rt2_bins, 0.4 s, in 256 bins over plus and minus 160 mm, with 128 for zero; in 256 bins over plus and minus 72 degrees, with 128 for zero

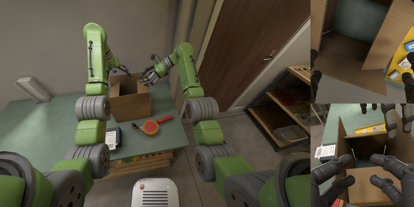R 615 64 1183, -14 80 -58, 99 11 -8, 26, tips 19 -22 146, 18 20 146, -18 19 146, -18 -20 146. L 647 224 1169, 11 -8 -99, -47 87 -12, 126, tips 18 75 146, 18 -74 147, -18 -74 146, -18 74 147. Base. Head 0 52. Camera 111 0 1617, 61 0 -79, 0 -100 0

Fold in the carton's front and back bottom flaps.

0 99 119 132 137 133 124 196 128 128 129 128 130 129 128 131 129 128 125 129 164 109 128 138 129 105 0 128 128 128 128 128 128 128 128 128 128 128 128 128 128 128 128 128
